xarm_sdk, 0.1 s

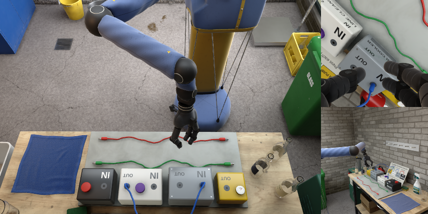R 866 -296 280, 37 0 -93, -58 78 -23, 28, tips 0 -26 177, 15 25 178, -15 24 178. Base. Camera 1317 -385 1283, -53 -1 -85, 2 100 -2
arm.set_servo_cartesian([866.4, -296.4, 280.3, -166.0, 16.5, -139.3])
arm.set_gripper_position(156)
arm.move_thumb(0.0, -26.1, 176.8)
arm.move_index(15.2, 24.5, 178.3)
arm.move_middle(-15.2, 24.2, 178.4)
base.move(0.0, 0.0, 0.0)

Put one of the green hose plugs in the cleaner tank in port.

arm.set_servo_cartesian([843.6, -342.9, 296.4, -166.6, 13.0, -134.0])
arm.set_gripper_position(160)
arm.move_thumb(0.0, -26.3, 176.8)
arm.move_index(15.2, 24.6, 178.2)
arm.move_middle(-15.2, 24.1, 178.4)
base.move(0.0, -0.1, 0.0)
